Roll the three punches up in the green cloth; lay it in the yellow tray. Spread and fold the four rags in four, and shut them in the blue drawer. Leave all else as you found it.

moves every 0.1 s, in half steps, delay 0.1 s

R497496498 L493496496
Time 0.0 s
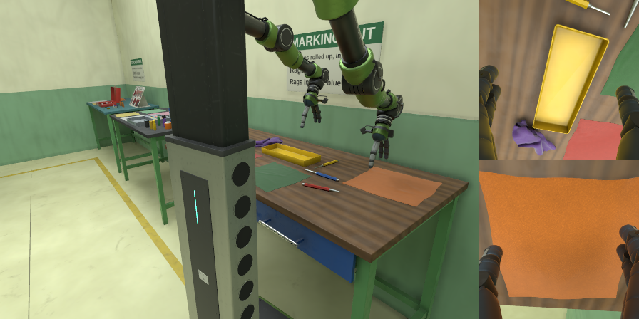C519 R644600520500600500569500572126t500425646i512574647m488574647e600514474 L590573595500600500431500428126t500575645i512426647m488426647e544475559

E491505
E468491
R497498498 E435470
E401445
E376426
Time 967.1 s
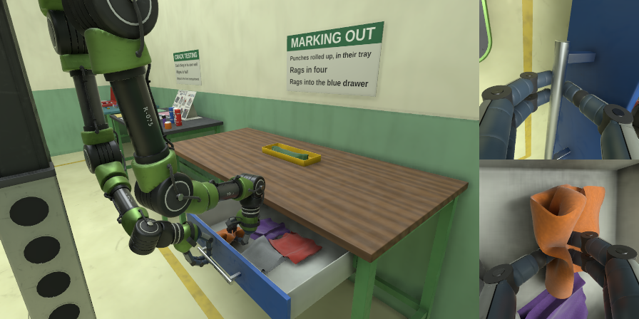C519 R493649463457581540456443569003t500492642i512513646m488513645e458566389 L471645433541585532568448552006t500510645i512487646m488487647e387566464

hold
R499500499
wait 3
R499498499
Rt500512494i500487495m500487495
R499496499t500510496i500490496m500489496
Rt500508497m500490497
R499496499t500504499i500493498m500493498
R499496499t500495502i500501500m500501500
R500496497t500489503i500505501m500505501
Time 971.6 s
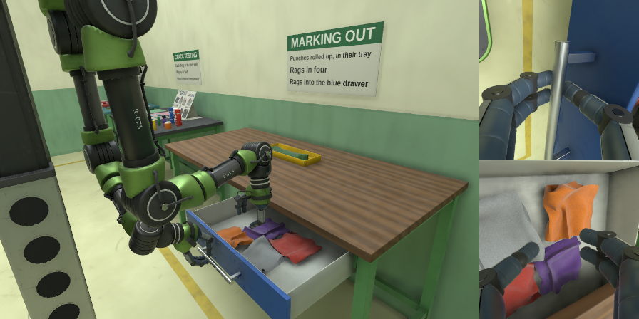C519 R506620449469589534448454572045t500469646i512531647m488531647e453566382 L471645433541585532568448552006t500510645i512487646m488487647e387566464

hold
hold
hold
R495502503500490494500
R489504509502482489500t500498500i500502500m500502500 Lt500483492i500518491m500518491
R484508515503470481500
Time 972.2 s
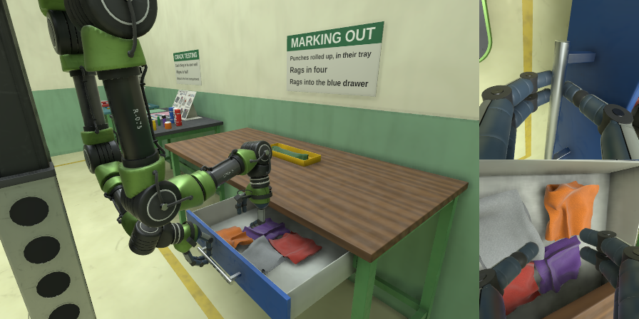C519 R505620450469589533444455570046t500468646i512531647m488531647e453566382 L471645433541585532568448552006t500510645i512487646m488487647e387566464

R481510518502462477500t500497500i500503500m500503500
R481512521501458474500
R480514522501456474500t500498500i500502500m500502500
R478514521500456476500
R478514521500456476500t500498500i500502500m500502500
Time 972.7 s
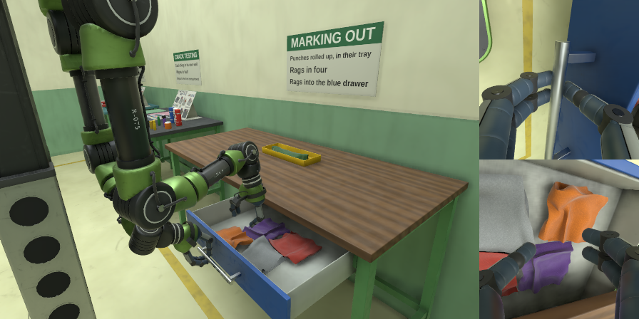C519 R502623454476593526421465551052t500465646i512534647m488534647e450566379 L471645433541585532568448552006t500510645i512487646m488487646e387566464

R478512521500454476500
R478514521499454477500t500497500i500503500m500503500
R478514521499454477500t500498500
R478514521497454479500t500498500i500503500m500503500
R480514522497454479500
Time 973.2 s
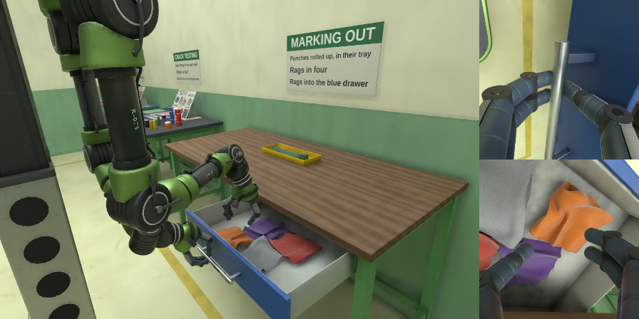C519 R498626458484597519405479523058t500462646i512537647m488537647e449566376 L471645433541585532568448552006t500510645i512487646m488487646e387566464

R480512522496452480500t500498500i500502500m500502500
R480514522495452482500
R478516521495452482500t500498500i500502500m500502500
R477522522495452485500
R477526522496452486500t500498500i500502500m500502500
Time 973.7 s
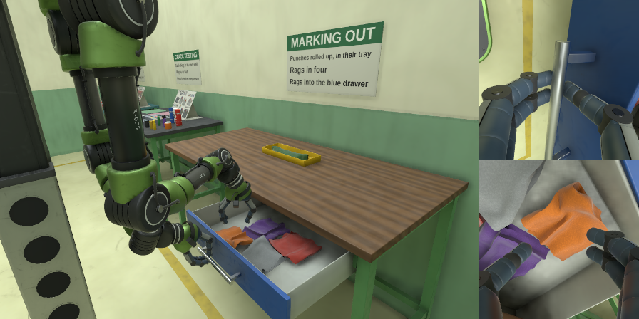C519 R495630462491599511401492491062t500460646i512539647m488539647e449566375 L471645433541585532568448552006t500510645i512487646m488487646e387566464

R478530521495452488500
R478532521494452489500t500498500i500502500m500502500
R478532521494452489500
R477532522492452490500
R477532520492452490500
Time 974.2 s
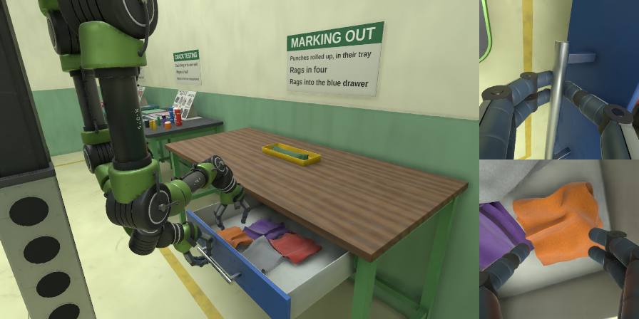C519 R491636466496600504409498459066t500458646i512541647m488541647e449566376 L471645433541585532568448552006t500510645i512487646m488487646e387566464

R480532519492454490500
R484534512495464493500
R489536506496476496500
R496538499499488499500
R501536496
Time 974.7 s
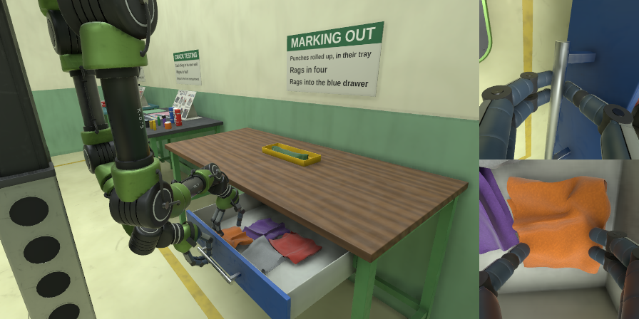C519 R488643469500600500420500440066t500458646i512541647m488541647e450566378 L471645433541585532568448552006t500510645i512487646m488487646e387566464

R508530488
R510520482
R513512477
R514508475
R517504475
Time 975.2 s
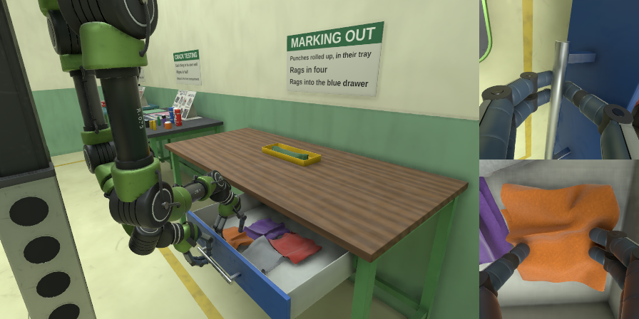C519 R491648466500600500421500439066t500458646i512541647m488541647e450566377 L471645433541585532568448552006t500510645i512487646m488487646e387566464

R516504474
R518502474
R518500474
R517500475
R516502474
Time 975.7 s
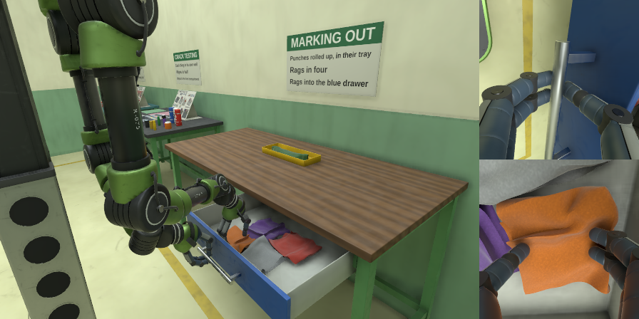C519 R494648461500600500421500439066t500458646i512541647m488541647e448566374 L471645433541585532568448552006t500510645i512487646m488487646e387566464

R514504475
R516504476
R513504479
R512506481
R509506484
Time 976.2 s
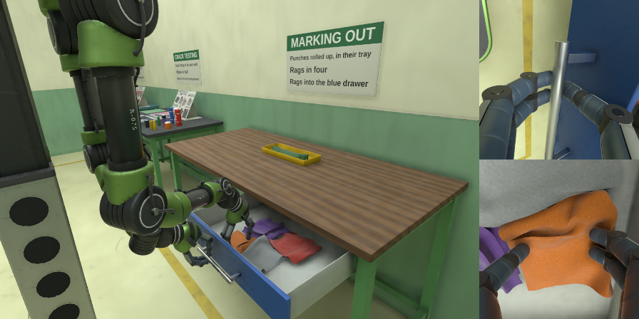C519 R498650457500600500421500439066t500458646i512541647m488541647e447566373 L471645433541585532568448552006t500510645i512487646m488487646e387566464

R508506485
hold
Ri500501500
Rt500499500
hold
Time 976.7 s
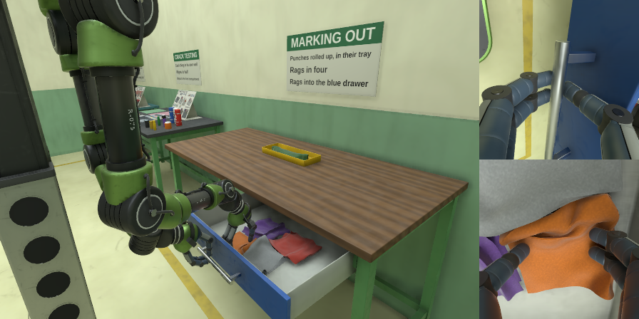C519 R499650455500600500421500439067t500457645i512542646m488541647e447566372 L471645433541585532568448552006t500510645i512487646m488487646e387566464

R499500499i500501499
hold
Rt500499499
Ri500501500
R499496499t500498499i500502500m500501499
R499488499
R499480499i500503501m500502500
R499472499t500499500
R497468500t500499501i500501500m500502500
R499464499t500500501
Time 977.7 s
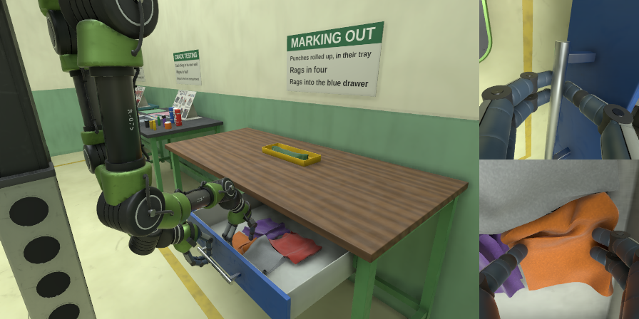C519 R499648455500600500421500439071t500455645i512545647m488543647e446566371 L471645433541585532568448552006t500510645i512487646m488487646e387566464

R501456496500506500500t500503501i500499500m500499500
R505444491500516500500t500507500i500497500m500495500
R509432487500526500500t500501500i500499500m500499500
R512424484500532500500t500508499i500492500m500493500
R517424478500536500500t500503500i500497500m500497500
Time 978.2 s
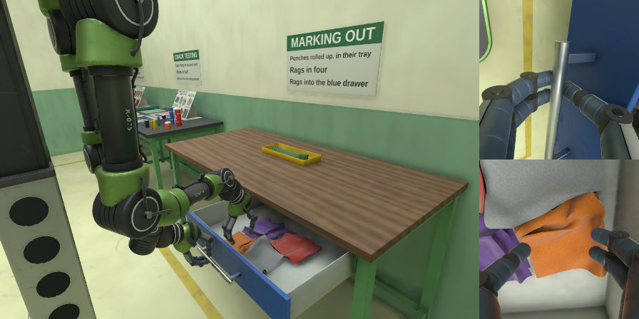C519 R500638454500600500416500446066t500459645i512543647m488541647e445566369 L471645433541585532568448552006t500510645i512487646m488487646e387566464

R524428468501538501500t500501500i500499500m500499500
R532434456503540503500t500506500i500495500m500495500
R538440446506542505500t500501500i500496500m500497500
R543446440507544507500t500502500i500495500m500496500
R546450434506544508500t500503500m500497500
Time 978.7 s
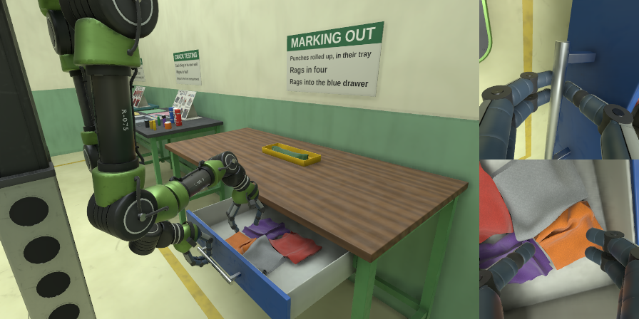C519 R506624447498600503404499471054t500465645i512536647m488536647e442565368 L471645433541585532568448552006t500510645i512487646m488487646e387566464

R545454435506542508500t500502500i500497500
R539458441505538507500t500504500i500497500m500497500
R530466454503530505500t500499500i500498500m500499500
Rt500499500
hold
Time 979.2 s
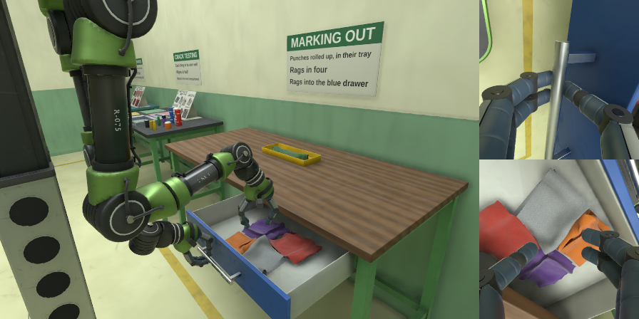C519 R514616436494600508400494496049t500467645i512533647m488533647e440565369 L471645433541585532568448552006t500510645i512487646m488487646e387566464

R501496496
hold
R499498499
hold
R495502503500504500500t500501500i500499500m500499500
R491512510500514500500
R484524521500524503500t500502500i500498500m500498500
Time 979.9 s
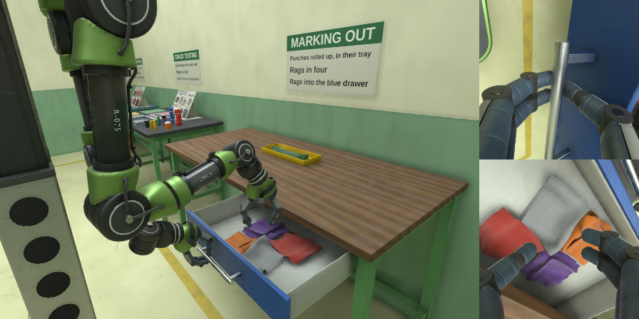C519 R515616435494599508400494499049t500466645i512533647m488533647e441565369 L471645433541585532568448552006t500510645i512487646m488487646e387566464

R479534529500534503500t500506499i500496499m500495499
R475540534499540504500t500502500i500498500m500498500
R474542535499544504500t500506499i500495499m500495499
R472542537499546504500t500501500i500499500m500499500
R472544537500546506500t500505500i500497500m500496500
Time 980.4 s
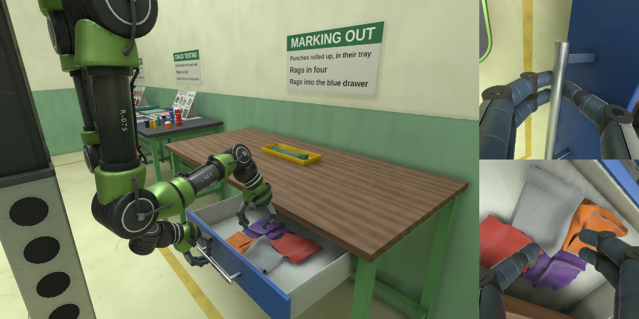C519 R511623441493599509403491524040t500471645i512529646m488528646e445566372 L471645433541585532568448552005t500510645i512487646m488487646e387566464

R472544537499546507500t500500501i500500501m500500501
R472544537499544507500t500504500i500496500m500497500
R472544537497544506500t500501500i500499500m500499500
R474544535497542506500t500504499i500497499m500496499
R475546531496536502500t500499500i500499500m500499500
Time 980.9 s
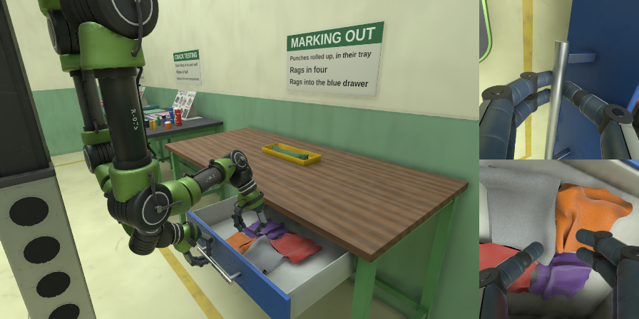C519 R506632449492599510416488552034t500474645i512526646m488526646e450566379 L471645433541585532568448552005t500510645i512487646m488487646e387566464

R477546528493528499500
R479548524493520496500
R481548521491516495500
R485544516491514495500
R489538512493510496500
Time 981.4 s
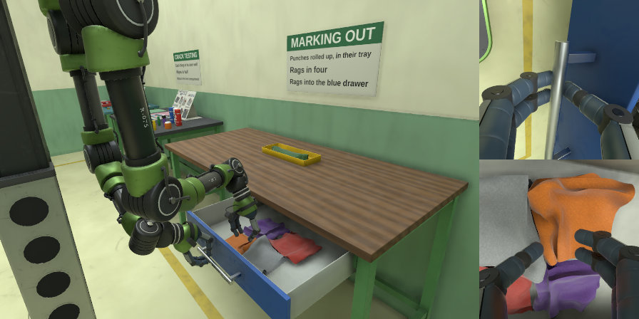C519 R502642454495600507426492567034t500474645i512525646m488525646e454566387 L471645433541585532568448552005t500510645i512487646m488487646e387566464

R493534507
R496530502497502497500
R497526500
R497522500
R499516499499500499500
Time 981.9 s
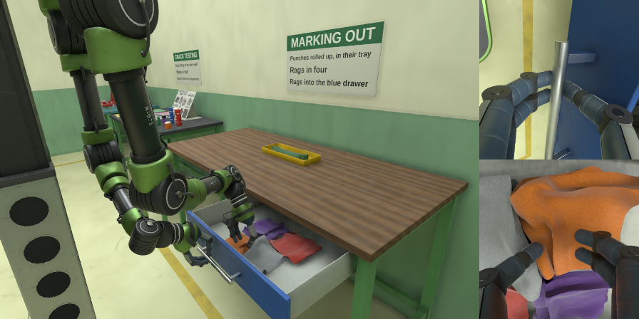C519 R501649455497600504428495569034t500474645i512525646m488525646e455566390 L471645433541585532568448552005t500510645i512487646m488487646e387566464

R499510499
hold
hold
hold
hold
hold
